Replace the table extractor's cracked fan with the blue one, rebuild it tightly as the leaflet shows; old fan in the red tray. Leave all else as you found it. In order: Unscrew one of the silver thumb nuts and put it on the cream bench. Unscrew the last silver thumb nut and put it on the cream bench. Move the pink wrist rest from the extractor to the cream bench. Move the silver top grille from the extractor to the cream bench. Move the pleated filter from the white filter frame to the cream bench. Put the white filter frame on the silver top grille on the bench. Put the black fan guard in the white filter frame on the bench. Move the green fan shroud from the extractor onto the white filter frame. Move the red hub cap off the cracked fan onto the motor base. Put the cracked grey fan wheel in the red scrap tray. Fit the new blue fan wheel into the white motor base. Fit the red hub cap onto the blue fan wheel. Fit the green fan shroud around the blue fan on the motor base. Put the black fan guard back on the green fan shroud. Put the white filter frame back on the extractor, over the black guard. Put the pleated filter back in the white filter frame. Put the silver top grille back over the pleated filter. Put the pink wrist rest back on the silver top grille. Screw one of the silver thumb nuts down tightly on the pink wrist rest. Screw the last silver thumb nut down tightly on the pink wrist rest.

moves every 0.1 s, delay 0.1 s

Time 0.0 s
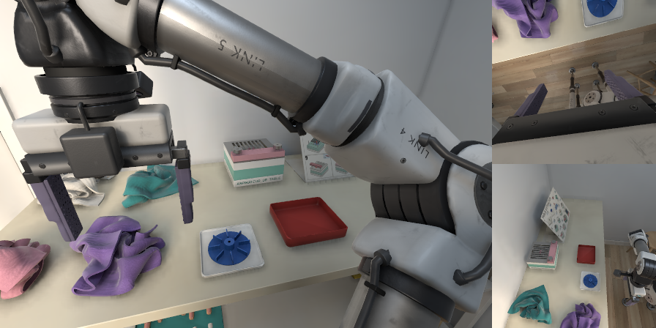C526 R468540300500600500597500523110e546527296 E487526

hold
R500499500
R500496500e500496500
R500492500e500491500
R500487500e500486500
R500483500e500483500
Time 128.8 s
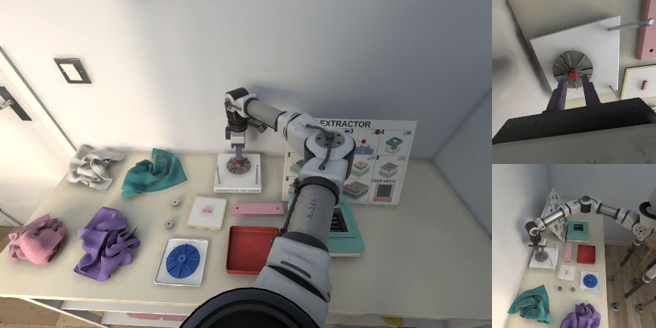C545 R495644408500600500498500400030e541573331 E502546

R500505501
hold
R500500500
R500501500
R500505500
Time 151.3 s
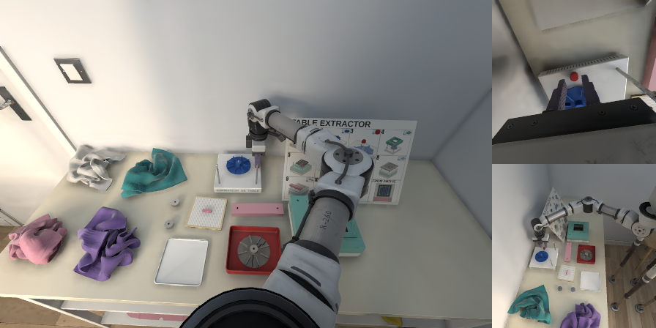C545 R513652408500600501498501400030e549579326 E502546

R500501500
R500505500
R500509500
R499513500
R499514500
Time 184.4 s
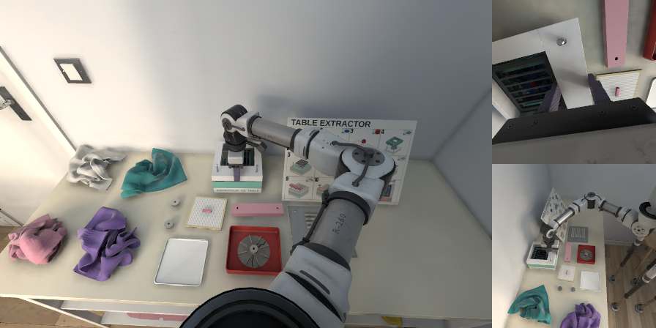C545 R494646386501600500498500400050e555575322 E502546

hold
hold
hold
R500495500
R500489500
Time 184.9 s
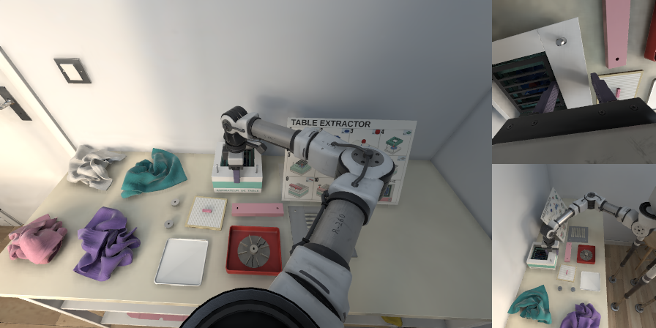C545 R494646386501600500498500400062e555576322 E502546

R501482500
R500478499
R495473495
R489471489500501500463
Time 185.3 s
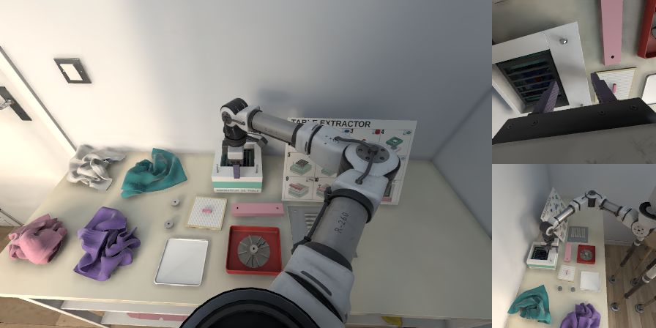C545 R493639386500600500498500400062e556573322 E502546

R479474478500502500500
R470481469500503500500e499492500
R465496463500503500500
R464510462500503500500
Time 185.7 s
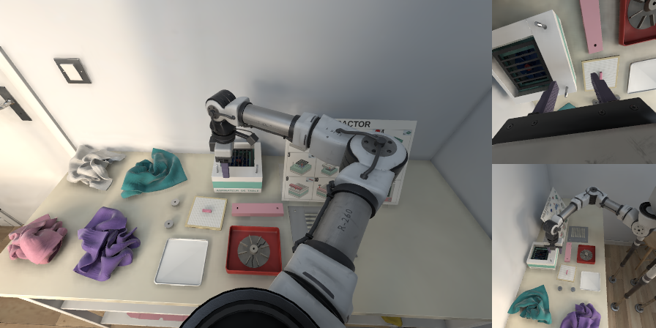C545 R484629376501600501495501400062e556567321 E502546

R467526465500503500500
R470536468500503500500
R476546475500503501500
R482550482500503501500
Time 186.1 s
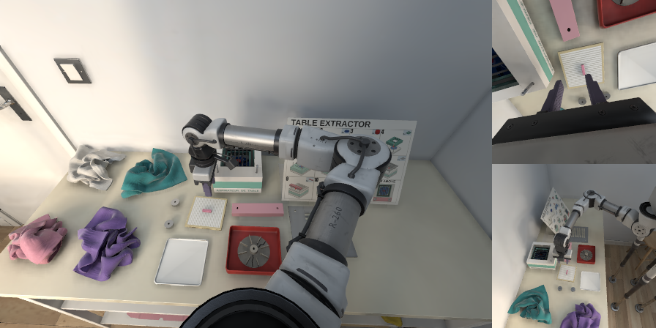C545 R471641363501600501490501400035e552571324 E502546

R490545490
R495534495
R499519498
hold
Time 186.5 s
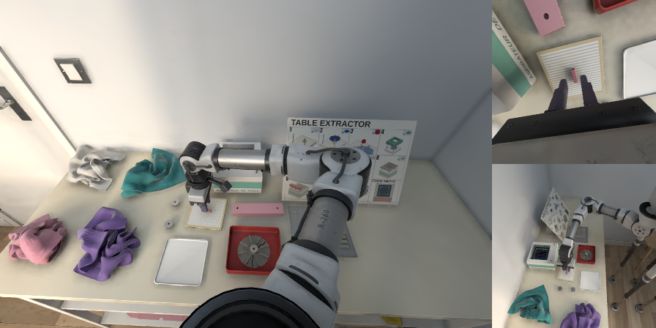C545 R467658359501600501488501401025e549580326 E502546

hold
hold
R500505500
R500510500
R500514500
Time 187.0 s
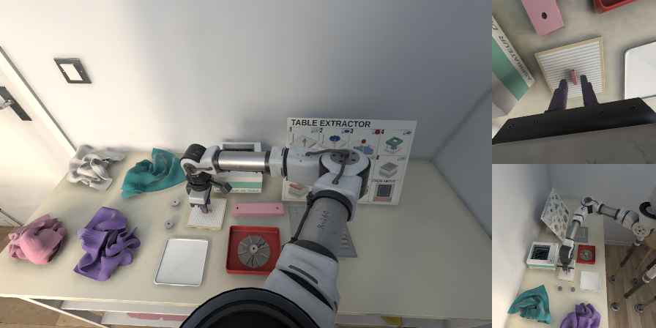C545 R467659359500600501488501401025e549581326 E502546

R500514501
R500510501
hold
hold
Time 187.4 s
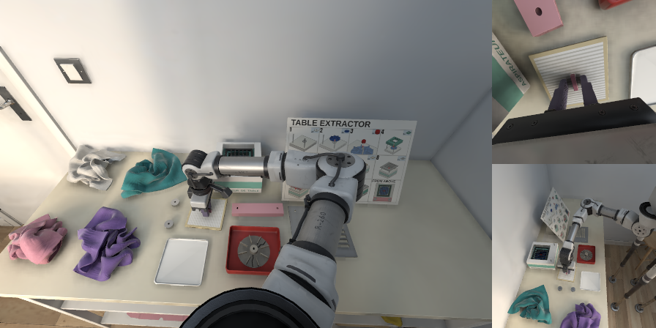C545 R467664359500600501488501401025e548583326 E502546

R500499499500500500475
hold
R500500500
hold
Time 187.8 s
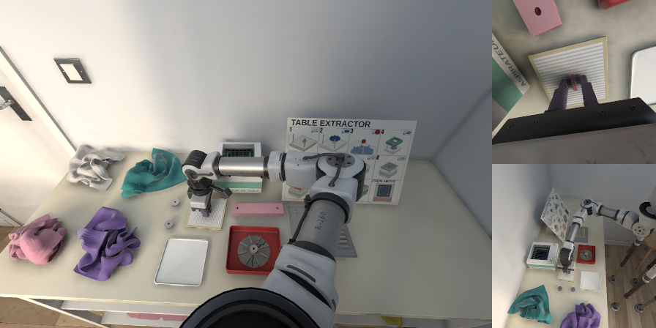C545 R467664359500600501488501401025e548583326 E502546

hold
hold
hold
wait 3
R500493500
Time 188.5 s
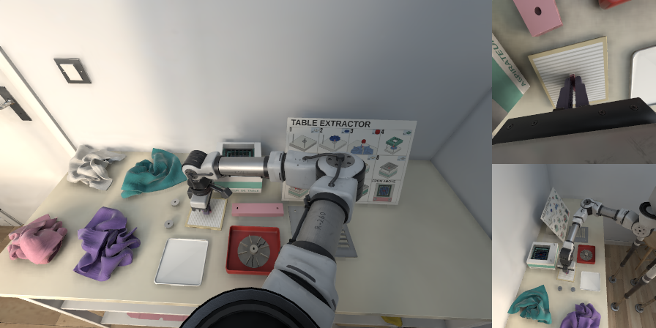C545 R467664359500600501488501401007e548583326 E502546

R500483500
R501467501
R502455503500499500500e505479498
R503448505499498500500
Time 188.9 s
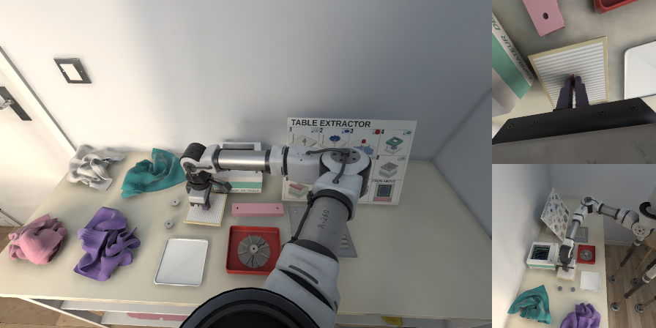C545 R467655359500600502488502401007e549580326 E502546

R505447508499498500500
R507447513500498499500
R510451518500498499500
R513459525
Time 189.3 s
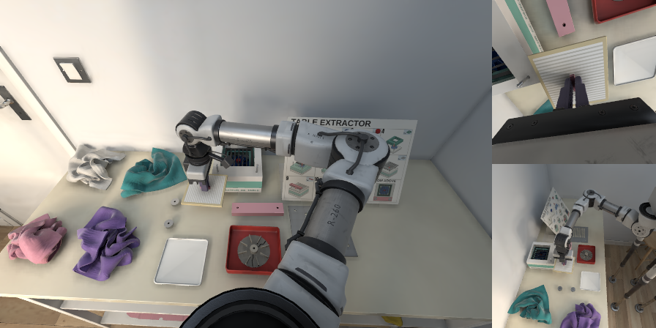C545 R469632363500600501491501400007e551569325 E502546

R517469532500499500500
R520482539500498500500
R523493544500498500500
R525501547500498500500
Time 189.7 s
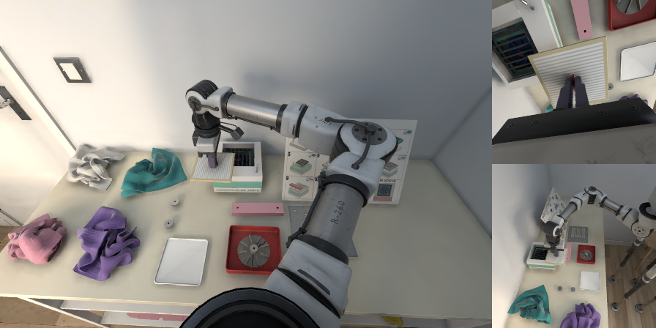C545 R477621377500600500494500400007e550563324 E502546

R526506548
R525510549501498500500
R525514548501498500500
R522520543501498500500
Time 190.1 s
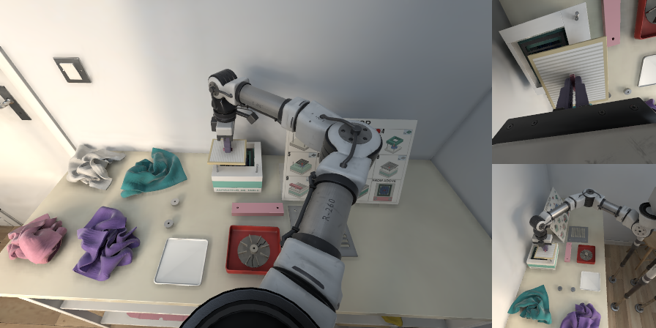C545 R487623396500600500496500400007e547565327 E502546

R518526535
R511528522501499499500
R506525512
R502516504
